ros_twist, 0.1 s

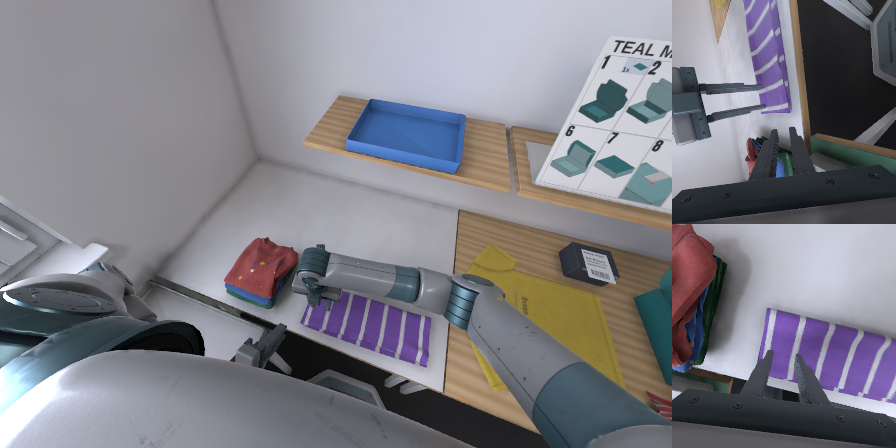R 368 154 836, 1 -1 -100, 9 -100 1, 39. L 250 233 856, 79 -7 -61, -61 1 -79, 20. Base. Head 18 52. Camera 125 26 1599, 58 19 -79, 31 -95 0

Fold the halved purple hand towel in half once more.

right_twist: {linear: {x: -0.010, y: 0.043, z: -0.023}, angular: {x: 0.00, y: 0.04, z: -0.19}}
right_gripper: {position: 0.039}
left_twist: {linear: {x: -0.006, y: 0.006, z: 0.000}, angular: {x: 0.00, y: 0.00, z: 0.00}}
left_gripper: {position: 0.020}
cmd_vel: {linear: {x: 0.000, y: 0.000}, angular: {z: 0.00}}
head: {pan: 0.00, tilt: 0.00}
